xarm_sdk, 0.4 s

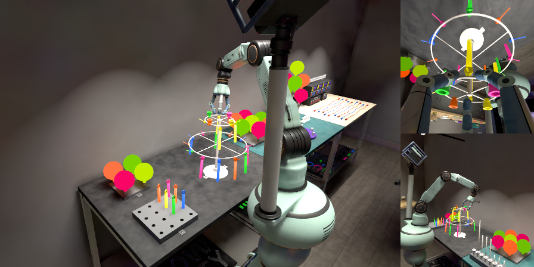R 456 -134 1110, -20 32 -93, -97 -22 13, 54, tips 0 -25 147, 21 12 147, -49 28 147. Base. Camera -385 866 1579, 63 -65 -42, -70 -71 4
arm.set_servo_cartesian([456.3, -134.2, 1109.9, 171.9, 20.5, -79.8])
arm.set_gripper_position(324)
arm.move_thumb(0.0, -24.6, 146.5)
arm.move_index(20.9, 12.3, 146.8)
arm.move_middle(-48.8, 28.2, 146.6)
base.move(0.0, 0.0, 0.0)

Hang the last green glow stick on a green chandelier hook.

arm.set_servo_cartesian([418.2, -77.4, 1163.1, 172.0, 20.3, -76.5])
arm.set_gripper_position(321)
arm.move_thumb(0.0, -24.6, 146.6)
arm.move_index(20.9, 12.2, 146.9)
arm.move_middle(-48.5, 28.0, 146.6)
base.move(-0.1, 0.0, 0.0)
